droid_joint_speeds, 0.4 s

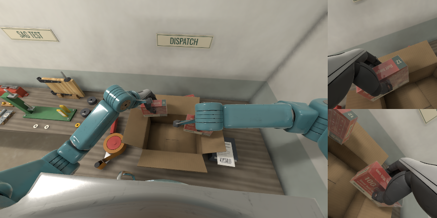R joints 68 31 -93 126 32 -104 97, 372 -122 215, -7 -14 -99, 99 -16 -5, 33, tips 15 23 124, 22 71 125, 4 71 125. L joints 20 20 -31 115 21 -76 53, 451 78 207, -2 -44 -90, -100 -6 5, 33, tips 14 -22 124, 20 -70 125, 4 -71 125. Torso joints 463. Base. Head 5 54. Camera 100 6 690, 58 5 -81, 8 -100 0

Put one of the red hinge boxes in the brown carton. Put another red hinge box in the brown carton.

[-0.15, -0.24, -0.24, -0.04, -0.28, 0.06, -0.01, 0.80, 0.000, 0.000, 0.000, 0.000, 0.000, 0.000, 0.000, 0.000, 0.000, -0.18, -0.02, -0.16, 0.02, -0.11, 0.18, -0.06, 0.80, 0.000, 0.000, 0.000, 0.000, 0.000, 0.000, 0.000, 0.000, 0.000, -0.001, 0.000, 0.000, 0.000, 0.00, 0.00]
